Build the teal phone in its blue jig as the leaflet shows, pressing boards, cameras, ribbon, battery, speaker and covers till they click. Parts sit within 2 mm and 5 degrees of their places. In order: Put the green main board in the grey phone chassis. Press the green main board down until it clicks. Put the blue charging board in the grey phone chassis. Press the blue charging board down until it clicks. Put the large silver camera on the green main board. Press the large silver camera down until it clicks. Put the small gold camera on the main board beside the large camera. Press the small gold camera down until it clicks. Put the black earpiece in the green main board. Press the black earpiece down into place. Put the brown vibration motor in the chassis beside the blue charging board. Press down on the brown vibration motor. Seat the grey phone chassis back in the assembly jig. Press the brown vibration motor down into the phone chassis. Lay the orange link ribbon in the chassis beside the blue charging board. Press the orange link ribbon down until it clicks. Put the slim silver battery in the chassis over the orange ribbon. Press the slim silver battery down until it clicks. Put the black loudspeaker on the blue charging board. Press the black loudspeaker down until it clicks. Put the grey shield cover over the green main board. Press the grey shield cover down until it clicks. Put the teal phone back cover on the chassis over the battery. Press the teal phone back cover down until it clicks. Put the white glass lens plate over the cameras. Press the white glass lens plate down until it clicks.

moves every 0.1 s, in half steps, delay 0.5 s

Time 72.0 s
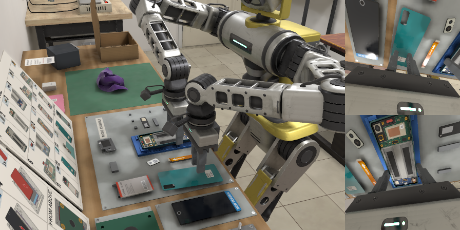C530 R501646469500600500470500595072e478561530 L515641424500600500470500595023e574573384

R500502500
hold
R500504500
hold
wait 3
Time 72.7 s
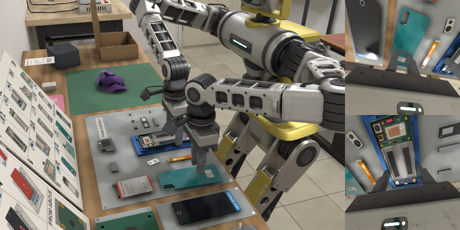C530 R501647469499600500470500595072e478561530 L515640424500600500470500595023e574573384

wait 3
R500500500500500500508
hold
hold
R500498500
R500492500
R500486500
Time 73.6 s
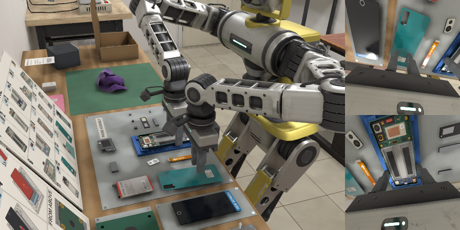C530 R501647469499600500470500595072e478561530 L515640424500600500470500595023e574573384

R501482502
R507486507
R515494517502500499460
R526496526500500500460
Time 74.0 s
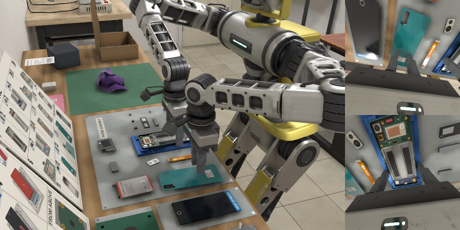C530 R501647469499600500470500595080e478561530 L515640424500600500470500595023e574573384

R536496534500500500460e505478511
R530498529500500500460
R517504515500500500462
R506510506
